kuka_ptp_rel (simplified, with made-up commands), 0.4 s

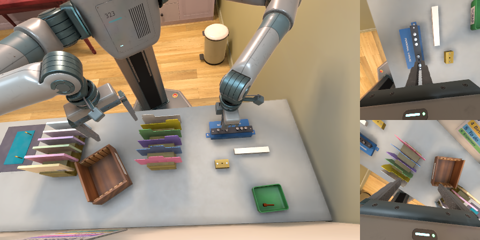R joints 107 51 -91 127 -74 93 -104, 467 -233 275, 0 0 -100, 0 -100 0, 128. L joints 98 29 -109 100 94 -74 130, 610 132 111, 0 0 -100, 88 -48 0, 10. Torso joints 706. Base. Camera 823 -132 789, -44 16 -88, 51 85 -10

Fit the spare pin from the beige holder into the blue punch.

R: PTP_REL {A1 0.04, A2 -0.02, A3 0.02, A4 0.08, A5 0.02, A6 0.00, A7 0.10}
L: PTP_REL {A1 -0.52, A2 0.07, A3 -0.10, A4 -0.01, A5 -0.54, A6 0.29, A7 0.07}
L: GRIP(0.4)
